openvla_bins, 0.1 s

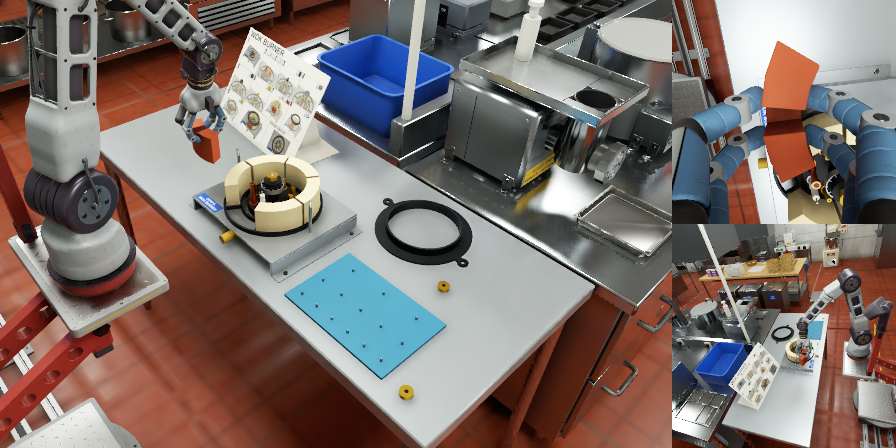R -338 -233 1477, -16 63 76, 79 -38 48, 27, tips 19 -21 146, 18 23 146, -18 23 146, -18 -21 146. Base. Camera 1012, 3 -76 -65

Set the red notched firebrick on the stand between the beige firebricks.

141 140 114 129 127 126 25 128 128 128 128 128 128 128 128 128 128 128 128 128 128 128
